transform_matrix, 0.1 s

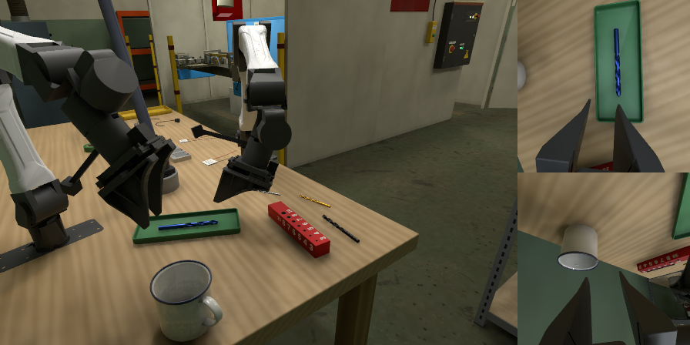R 354 -201 966, 52 31 -79, -61 78 -10, 42. L 296 -16 907, -14 -41 -90, -63 74 -24, 36. Camera 789 -381 1230, -65 64 -41, 71 70 -3
right matrix: -0.589 -0.614 0.525 0.354 -0.541 0.782 0.308 -0.201 -0.600 -0.102 -0.793 0.966; gripper: 0.042
left matrix: -0.768 -0.625 -0.138 0.296 -0.529 0.741 -0.412 -0.016 0.360 -0.244 -0.900 0.907; gripper: 0.036

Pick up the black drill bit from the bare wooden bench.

right matrix: -0.487 -0.686 0.541 0.351 -0.588 0.715 0.378 -0.173 -0.646 -0.134 -0.752 0.973
left matrix: -0.844 -0.533 -0.060 0.315 -0.465 0.782 -0.415 -0.001 0.268 -0.322 -0.908 0.909
